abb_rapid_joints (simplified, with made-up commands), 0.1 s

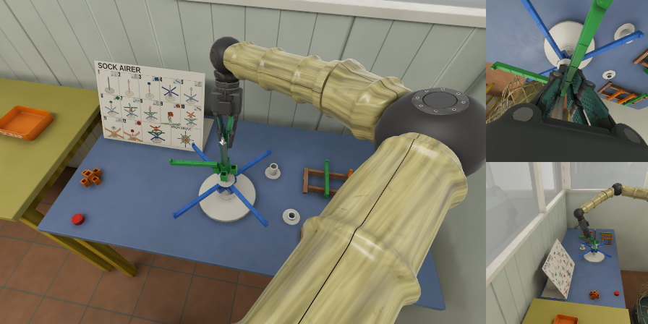R joints 97 32 70 87 -69 -89 42, 755 -132 977, -36 -6 -93, 15 -99 0, 11. Torso joints 733. Camera 273 -302 1552, 58 14 -80, 25 -97 1
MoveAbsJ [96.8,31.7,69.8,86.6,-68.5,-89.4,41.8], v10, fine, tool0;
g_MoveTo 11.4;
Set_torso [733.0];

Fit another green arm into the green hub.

MoveAbsJ [96.4,31.6,69.4,86.4,-68.7,-88.8,41.7], v40, fine, tool0;
g_MoveTo 0.0;
